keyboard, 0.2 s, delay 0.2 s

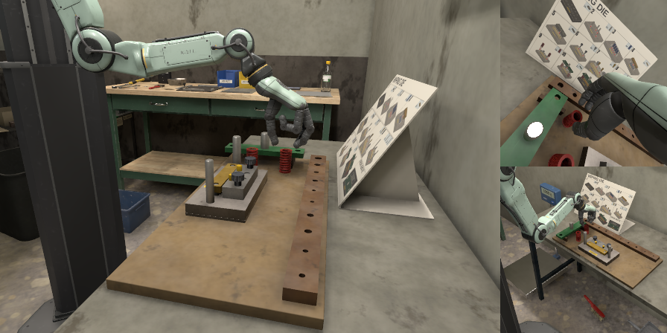R 99 215 835, 0 100 0, 97 0 -23, 40, tips 20 26 149, 30 85 150, 8 85 149, -14 48 79. Base. Camera 321, 0 33 94, 100 -2 0

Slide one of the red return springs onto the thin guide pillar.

> f13 s1 x1 thumb 1 2 0 index 0 -2 0 middle 0 -2 0
